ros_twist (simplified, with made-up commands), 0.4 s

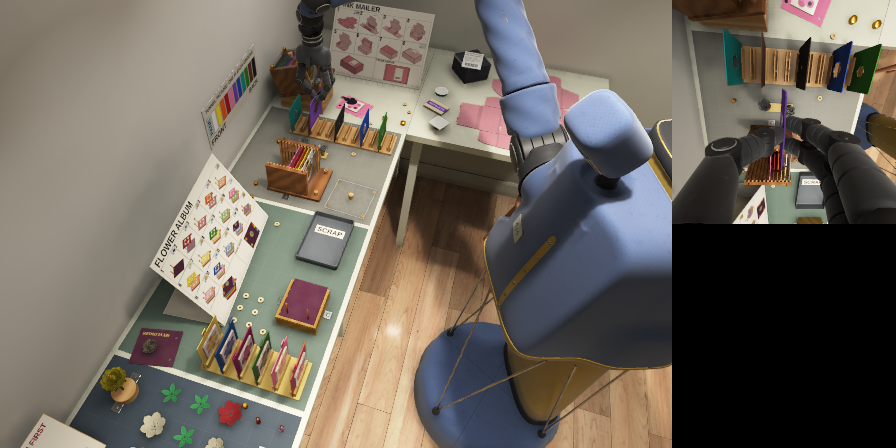R 646 -638 243, -4 5 -100, -94 33 5, 0, tips 0 -10 176, 15 9 178, -15 9 178. Base. Camera 626 655 1204, -2 -62 -78, -100 3 1

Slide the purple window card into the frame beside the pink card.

twist: {linear: {x: 0.133, y: 0.197, z: -0.010}, angular: {x: 0.07, y: -0.01, z: -0.02}}
gripper: {position: 0.000}
thumb: {thumb_x: 0.000, thumb_y: 0.000, thumb_z: 0.000}
index: {index_x: 0.000, index_y: 0.000, index_z: 0.000}
middle: {middle_x: 0.000, middle_y: 0.000, middle_z: 0.000}
cmd_vel: {linear: {x: 0.000, y: 0.000}, angular: {z: 0.000}}
